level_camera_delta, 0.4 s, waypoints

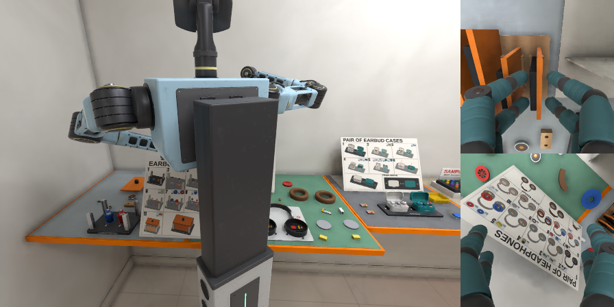R 88 211 1053, 0 100 0, -85 0 -53, 112, tips 19 -66 131, 19 66 131, -19 66 131, -19 -66 131. L -281 514 883, 0 100 0, -5 0 -100, 20, tips 19 18 131, 19 -18 131, -19 -18 131, -19 18 131. Base. Camera 590, 0 35 94, 100 0 0

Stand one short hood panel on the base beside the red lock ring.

R500500500500500500500i500500500 L500501502500500500480t500492500i500507500m500507500r500493500 B500500500
